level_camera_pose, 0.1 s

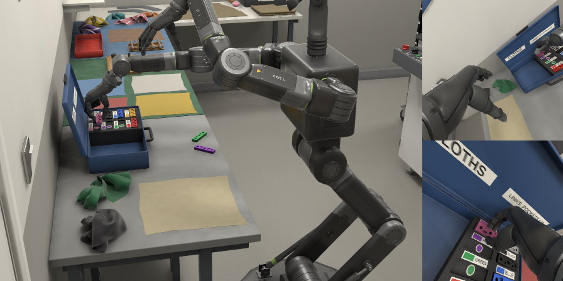R -441 856 1971, 0 100 0, -98 0 -18, 17, tips 15 29 124, 24 61 126, 6 61 125, -10 42 56, -22 42 51. L -162 516 1728, 0 100 0, 98 0 20, 96, tips 15 12 123, 21 -106 124, 4 -106 125, -13 -107 122, -28 -104 102. Base. Camera 1808, 0 44 90, 100 1 0
R390714743500600500402500482017t500500500i500500500m500500500r500500500l500500500 L459629682500600500598500520096t500500500i500500500m500500500r500500500l500500500 B500500500

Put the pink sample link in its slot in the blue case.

R390714743501600500402500482002t502517495i499491497m500492497l501499501 L459631682
